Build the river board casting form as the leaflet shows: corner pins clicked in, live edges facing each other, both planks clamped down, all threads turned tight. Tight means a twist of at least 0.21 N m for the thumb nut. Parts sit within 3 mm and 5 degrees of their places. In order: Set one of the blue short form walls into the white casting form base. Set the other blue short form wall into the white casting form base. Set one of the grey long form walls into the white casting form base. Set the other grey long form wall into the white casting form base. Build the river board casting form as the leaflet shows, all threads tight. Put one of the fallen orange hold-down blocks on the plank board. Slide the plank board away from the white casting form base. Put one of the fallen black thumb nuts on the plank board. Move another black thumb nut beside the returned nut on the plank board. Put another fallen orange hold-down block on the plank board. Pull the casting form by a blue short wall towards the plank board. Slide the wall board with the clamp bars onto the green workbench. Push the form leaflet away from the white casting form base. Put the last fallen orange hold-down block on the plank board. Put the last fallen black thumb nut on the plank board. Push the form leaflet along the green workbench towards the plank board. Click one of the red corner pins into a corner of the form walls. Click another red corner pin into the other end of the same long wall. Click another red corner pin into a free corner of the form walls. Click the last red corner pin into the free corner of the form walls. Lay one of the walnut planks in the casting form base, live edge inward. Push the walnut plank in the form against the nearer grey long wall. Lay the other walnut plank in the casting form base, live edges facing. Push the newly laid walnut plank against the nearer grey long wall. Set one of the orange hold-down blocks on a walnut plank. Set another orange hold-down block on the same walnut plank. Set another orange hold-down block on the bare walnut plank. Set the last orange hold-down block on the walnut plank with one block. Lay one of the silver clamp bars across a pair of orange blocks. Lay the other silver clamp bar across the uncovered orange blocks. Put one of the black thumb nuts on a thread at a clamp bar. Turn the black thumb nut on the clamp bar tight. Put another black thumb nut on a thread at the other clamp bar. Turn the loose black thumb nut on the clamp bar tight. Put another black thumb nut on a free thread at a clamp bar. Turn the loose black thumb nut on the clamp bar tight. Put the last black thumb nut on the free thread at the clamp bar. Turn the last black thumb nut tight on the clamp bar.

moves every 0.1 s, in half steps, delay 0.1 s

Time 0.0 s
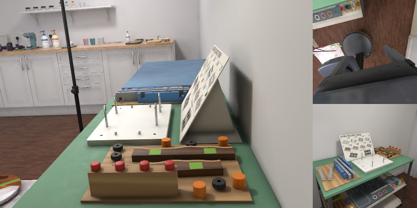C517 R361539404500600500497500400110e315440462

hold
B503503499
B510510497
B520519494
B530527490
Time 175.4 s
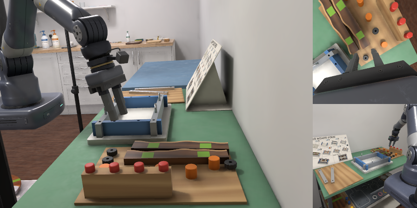C517 R472564429522597490460500408040e405463486

B500501503
B501502514
B502503530
B503505545
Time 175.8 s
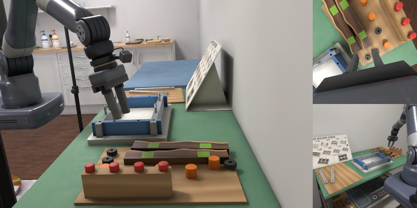C517 R475564433523597491463500407040e406463488

B503507556
B503508565
B503509569
B503508568
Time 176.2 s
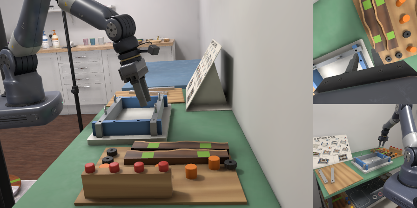C517 R491563461524597495480500402040e414463500

B503507565
B503506558
B503505548
B502503534
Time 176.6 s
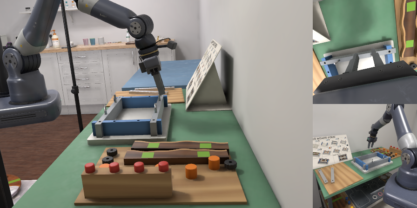C517 R504564493524597500499500400040e421464517

B501501518
hold
hold
hold
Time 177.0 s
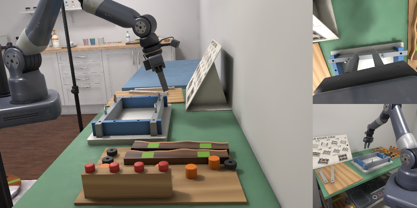C517 R506564501524597501504500400040e422463523

hold
R500498513501500498460
R503500533500500496500
R507500560501502494500
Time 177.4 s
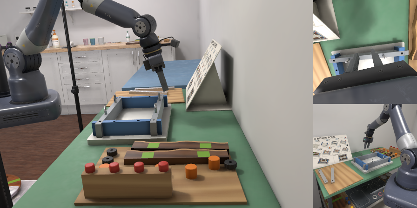C517 R506564502525597501503500400033e422463523

R508500583502502492500
R509500599501500489500
R510500607502500488500
R512500610502502488500
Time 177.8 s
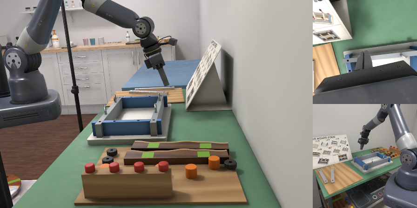C517 R509564521532595501503501400000e421461531

R513500608502502488500
R513500608504502488500
R512502608504502488500
R514502607503502486500
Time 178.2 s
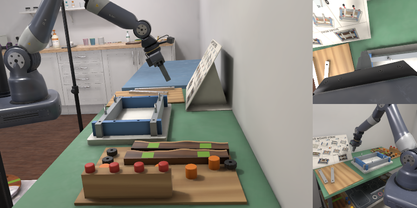C517 R512565545540591502501502400000e420459541

R516502603503500486500
R518504600505500487500
R523506600505500487500
R525508599504502484500
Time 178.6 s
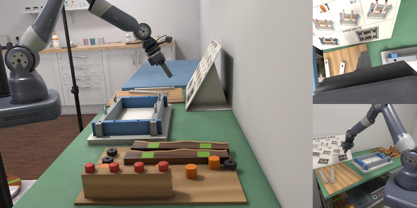C517 R516566568549587504500504400000e421461552

R527508595504502484500
R527510591504500484500
R531510588504500484500
R533510589505502482500
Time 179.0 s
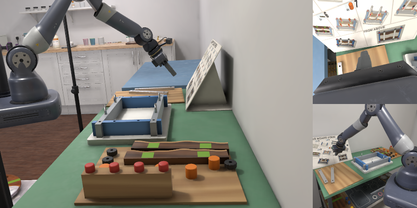C517 R522568589559580505500506400000e425466562

R534512586507502483500
R535512584507500483500
R536512578505500482500
R536512578505502482500
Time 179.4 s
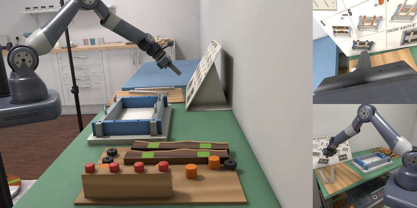C517 R530571608569572508501510401000e429475573

R538514578505502482500
R537514580505500482500
R536512578505500482500
R535512575505500482500
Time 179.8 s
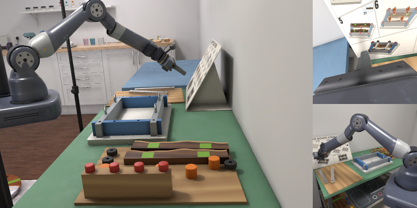C517 R538575626578562509502513401000e433487583

R533512571506500485500
R523506550504502488500
R514502530502500492500
R507500513503500495500
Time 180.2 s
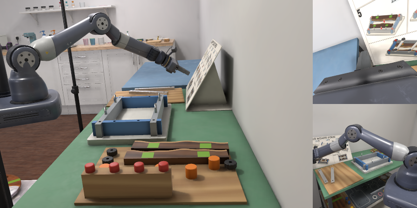C517 R545578639583554510502515401000e435502591

R503500504
hold
hold
hold
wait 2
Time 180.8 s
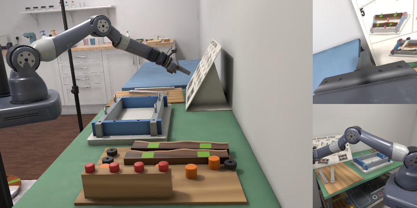C517 R545578641584553511502516401000e435504592

R500496496
R501496494
hold
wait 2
R505506503
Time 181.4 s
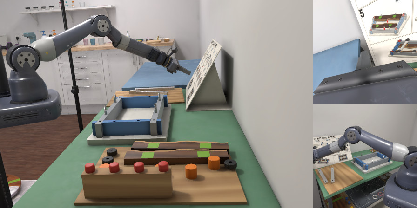C517 R546578640584553511502516401000e436504592

R513516509
R522524509
R529522506
R527518496
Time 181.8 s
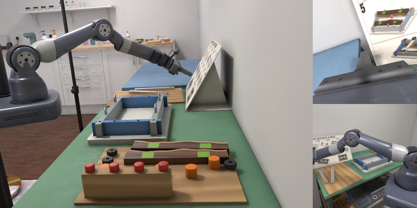C517 R549581642584553511502516401000e437511593

R519512490
R509504487
R500500482
R497498476499500502500
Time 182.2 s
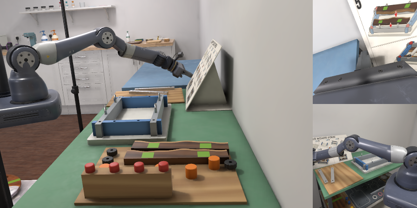C517 R553585641584553511502516401000e439518592

R494498472498500504500
R495498466497500505500
R495498461496500507500
R495498461496500507500
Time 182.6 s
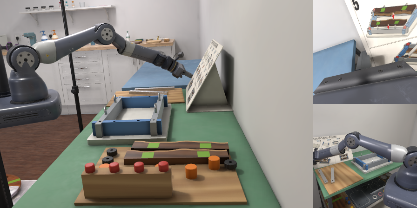C517 R553584635583555510502515401000e440513590

R494498463495500506500
R494500463495500506500
R495500461496498507500
R495500461496498507500
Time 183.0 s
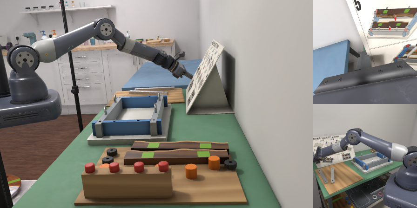C517 R552585628580559508502511401000e440508586

R495498461496500507500
R494498463496500507500
R494500463496500507500
R494500468497500505500
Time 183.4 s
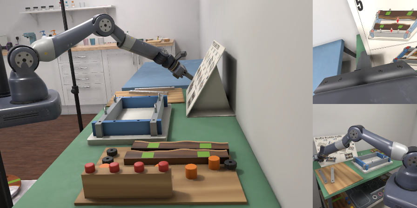C517 R551585620577564507502509400000e441503582

R497498476498500504500
R497498485
R497498492
hold
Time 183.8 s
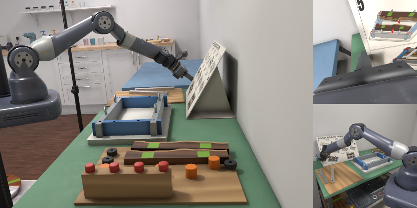C517 R550585615575566506502507400000e441501580

hold
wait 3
R499498502
hold
hold
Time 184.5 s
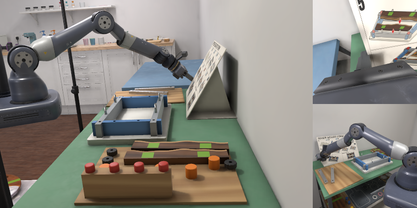C517 R550585615575566506502507400000e441501580

hold
R498498487499500502500
R495498475497500505500
R493498462498500508500
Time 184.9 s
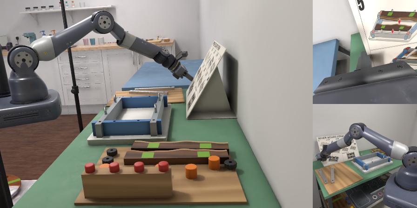C517 R550585614574567506502506400000e441501579

R492500455498500508500
R492500455498500508500
R492500455497500510500
R493500453495500509500
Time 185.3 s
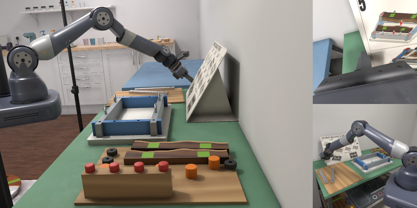C517 R549585605570572505502505400000e442497575

R492500455496500507500
R492498455498500508500
R492498455498500508500
R494500456498500508500
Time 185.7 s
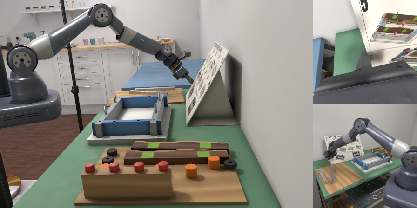C517 R547585595565576503502503400000e442494571

R494500456498502508500
R492500455498502508500
R492500455499500506500
R494498456499500506500
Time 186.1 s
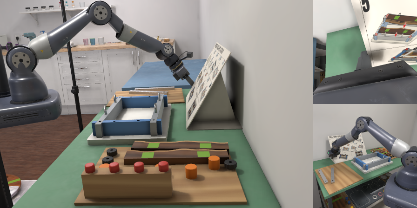C517 R546586586560580502501502400000e443491566

R493498453499500506500
R492498455499502506500
R492498455499502506500
R493500458498500508500
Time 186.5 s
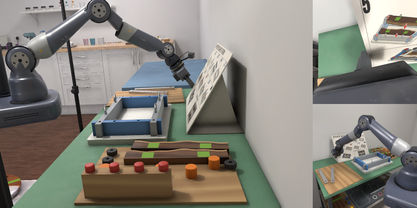C517 R544586576557582501500501400000e443489561

R494500454499500506500
R494500454499502506500
R492498455499502506500
R493498458499500506500
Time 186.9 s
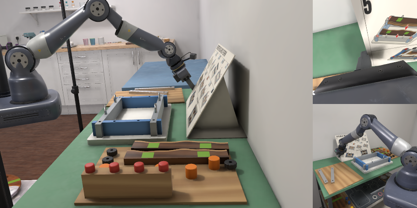C517 R543586567553585500499500400000e443488556

R493500461499500506500
hold
R498496499
R495488509
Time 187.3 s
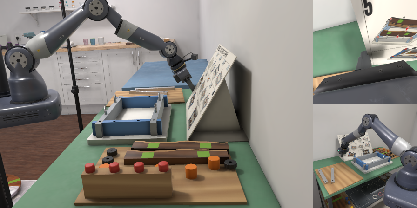C517 R542586561550587500499500400000e443487552

R489474512
R480454508
R476438503
R479448501
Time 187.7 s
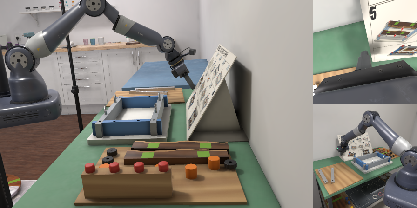C517 R540579563550587499499500400000e441483553

R486468502
R491484500
R494492499
hold
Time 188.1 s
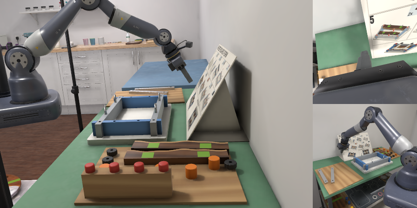C517 R537572563550587499499500400000e436477553

hold
R494486499500500500533
R485472499499500502500
R465460498499498506500
R444460495496494512500
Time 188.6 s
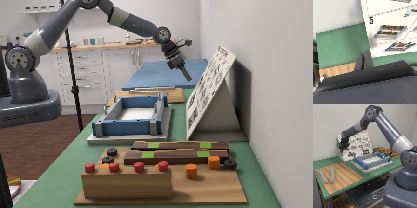C517 R536570563549587499499499400010e435474553

R422472493494488520500
R407490492494484529500
R400500489493482530500
R396502488495480531500
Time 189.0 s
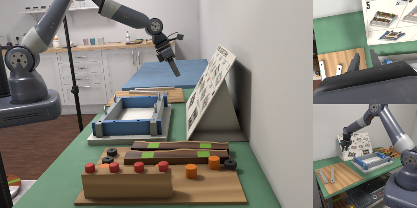C517 R523564562540592499506497400033e427465552

R396504488497480532500
R397504489497480532500
R404502490498480530500
R421500492499484524500
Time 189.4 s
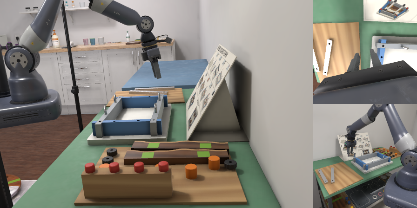C517 R497565560514599500524497403033e419459550

R443502493500488518500
R464502495501494512500
R483500498499498506500
hold
